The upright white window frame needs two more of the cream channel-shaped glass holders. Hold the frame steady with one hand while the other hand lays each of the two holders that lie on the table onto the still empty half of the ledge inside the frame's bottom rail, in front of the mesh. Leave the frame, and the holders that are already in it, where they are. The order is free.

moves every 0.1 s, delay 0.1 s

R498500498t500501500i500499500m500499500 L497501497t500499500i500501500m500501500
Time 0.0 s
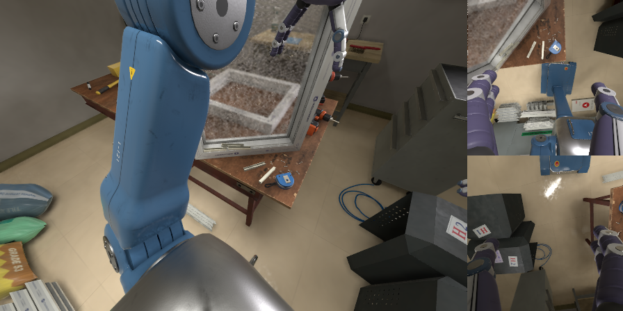C548 R621569277500600500428500569126t500425646i512574647m488574647e561501214 L539534355500600500572500431126t500575645i512426647m488426647e484504296

R497499503501502502500t500512500i500488500m500488500 L497503497t500488500i500512500m500512500
R495502510501505506500 L497510497
R492505517501508509500t500511499i500489499m500489499 L497518497t500489500i500511500m500511500
R490507523502511512500t500507499i500490499m500490499 L496526498t500492499i500510499m500510499
R490508525503512514500t500506500i500489500m500489500 L496530498t500494500i500511500m500511500
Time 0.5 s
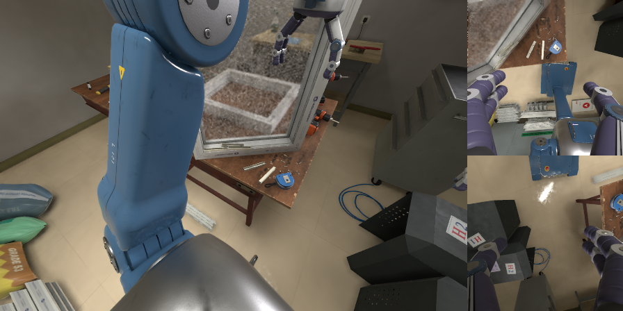C548 R618570284488599502436491576104t500439645i512559647m488559647e565504220 L539541355500600500572500431105t500562646i512440647m488440647e481502294

R489508525503512515500t500506500i500488500m500488500 L496532497t500494500i500511500m500511500
R489508524503512514500t500506500i500488500m500488500 L496532497t500494500i500512500m500512500
R488508525503512514500t500507500i500488500m500488500 L496533497501501499500t500493500i500512500m500512500
R488508525503512514500t500508500i500495500m500495500 L496532497t500492500i500512500m500512500
R488508525503512514500t500509500i500495500m500495500 L496532498t500492500i500512500m500512500
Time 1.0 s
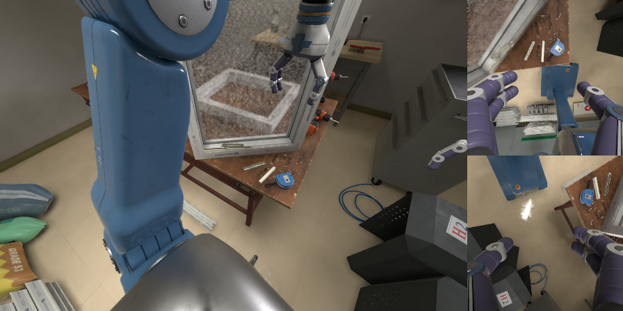C548 R613574297466594511457475587080t500447646i512544647m488544647e572511227 L538556354500600500572500430080t500553646i512456647m488456647e478500292

R489508525503513514500t500509500i500496500m500496500 L496532498t500491500i500512500m500512500
R489508525503513514500t500509500 L496533497t500491500i500512500m500512500
R488508524503512514500t500501500i500496500m500496500 L496532497t500491500i500512500m500512500
R487509522503512515500t500509499i500490499m500490499 L496531498t500489500i500505500m500505500
R486510522503513515500t500503500i500497500m500497500 L496532498t500488500i500505500m500505500
